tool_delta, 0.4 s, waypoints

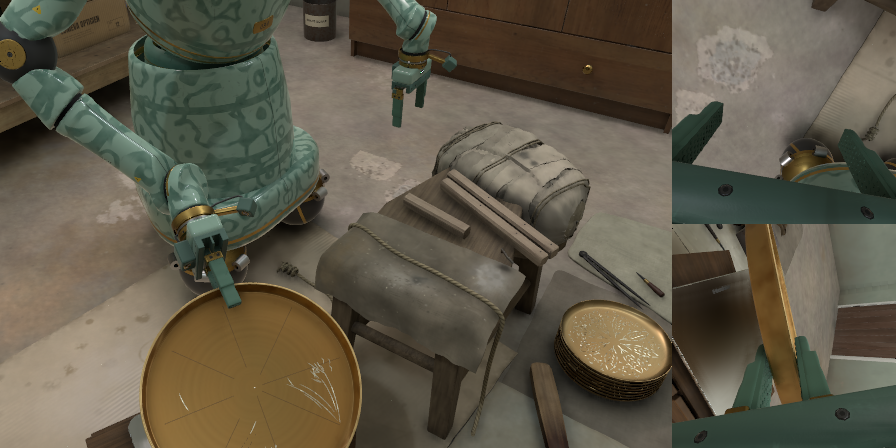R -151 612 598, 46 43 -78, 23 -90 -36, 22. L 177 642 1264, 0 100 0, -53 0 -85, 110. Camera 991, 0 61 79, 100 0 0

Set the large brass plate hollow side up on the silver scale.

R507399514499499499478 L500500500
